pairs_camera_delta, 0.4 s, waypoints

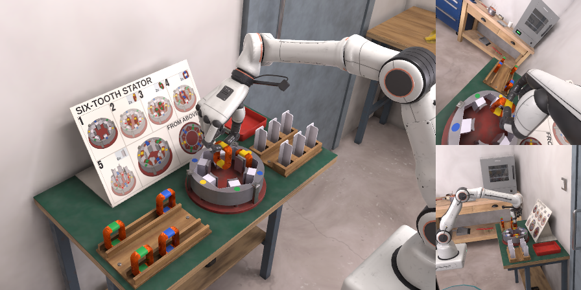R 9 11 1322, -7 81 58, -72 36 -59, 5, tips 25 47 154, 25 83 156, 9 64 89, -14 61 80, -31 59 72. Base. Camera 961, 4 -79 -61

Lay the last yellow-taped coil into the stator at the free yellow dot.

position x=-5 y=+64 z=+48 rotation rx=-2.8 ry=-2.2 rz=+1.0 grip=-5 thumb thumb_x=+2 thumb_y=+14 thumb_z=-6 index index_x=+3 index_y=-13 index_z=-7 middle middle_x=+0 middle_y=-1 middle_z=+1 ring ring_x=+0 ring_y=+0 ring_z=+0 little little_x=+1 little_y=+0 little_z=+1
